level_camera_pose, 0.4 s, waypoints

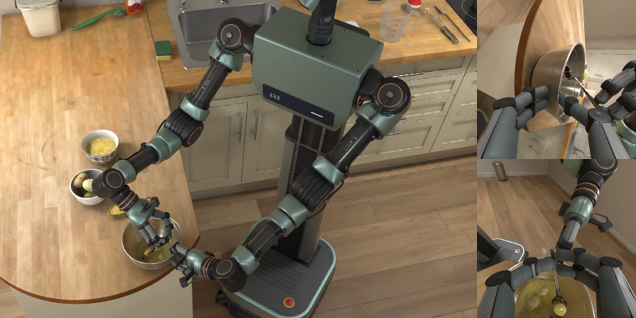R -133 1346 878, 71 63 -31, -25 -19 -95, 2, tips 0 -12 130, 12 8 131, -12 7 130. L -122 1404 863, -69 48 55, -37 -88 30, 12, tips 0 9 145, 12 -21 146, -12 -21 146. Camera 1495, 3 75 66, 100 -5 0
R467837470571563469475481405002t500500500i500500500m500500500 L469851466431548555463412530012t500500500i500500500m500500500

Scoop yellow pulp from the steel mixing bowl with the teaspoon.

R464843470584548474482479404000t500503498i500499500m500498499 L469851466431547555463412529000t500495498i500502499m500502500
